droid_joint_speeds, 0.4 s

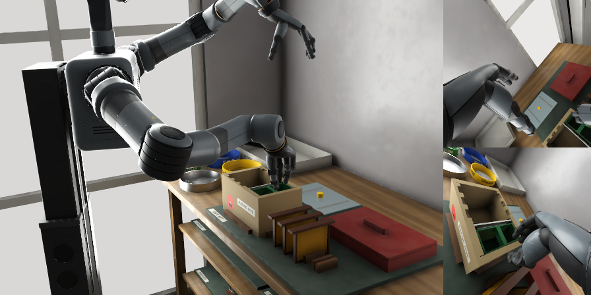R joints 33 69 -48 125 66 -45 3, 514 -126 176, 5 5 -100, 56 83 7, 32, tips 17 23 123, 26 71 125, 6 71 124, -13 40 67. L joints 102 45 -58 80 -107 94 -126, 580 -9 519, 0 0 -100, -100 0 0, 96, tips 17 13 122, 29 -106 123, 6 -107 125, -18 -107 121. Torso joints 789. Base. Camera 218 -1350 659, 10 95 -29, 99 -12 -4

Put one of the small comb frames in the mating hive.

[0.21, -0.06, 0.12, -0.53, 1.32, -0.42, -1.76, 0.67, 0.000, 0.000, 0.000, 0.000, 0.000, 0.000, 0.000, 0.000, 0.000, 0.000, 0.000, 0.000, 0.00, 0.00, 0.00, 0.00, 0.00, 0.00, 0.00, 0.00, 0.000, 0.000, 0.000, 0.000, 0.000, 0.000, 0.000, 0.000, 0.000, 0.000, 0.000, 0.000, 0.000, 0.000, 0.000, 0.000]
